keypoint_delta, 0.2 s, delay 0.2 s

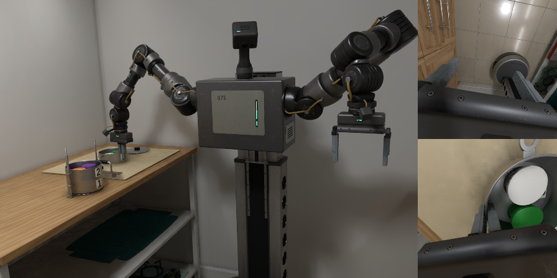R -448 477 1930, -1 100 0, -85 -1 53, 5. L 381 286 1013, 0 100 0, -89 0 45, 110. Base. Camera 1368, -1 21 98, 100 4 0

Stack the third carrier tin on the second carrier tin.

R492448448486500510495498503 L500500500 B500500500
